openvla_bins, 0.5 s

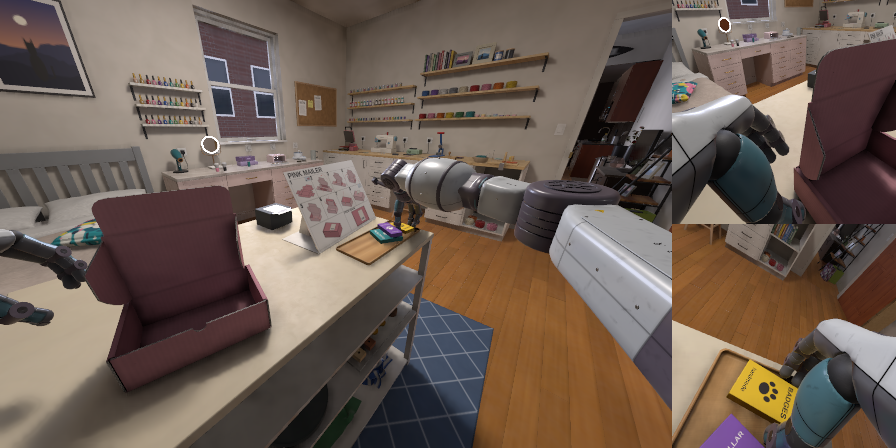R 289 3 937, 0 92 39, 81 -23 54, 63, tips 21 16 153, 30 102 155, 6 99 155. L -444 110 356, 45 70 56, 31 47 -83, 62, tips 22 -16 153, 30 -99 155, 6 -99 154. Base. Head -28 23. Camera 1197, 0 -92 -39

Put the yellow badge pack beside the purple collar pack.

128 128 127 128 128 128 118 128 133 127 128 125 128 128 124 128 128 128 128 128 128 128 133 128 128 128 128 128 128 128 128 128 128 128 128 128 128
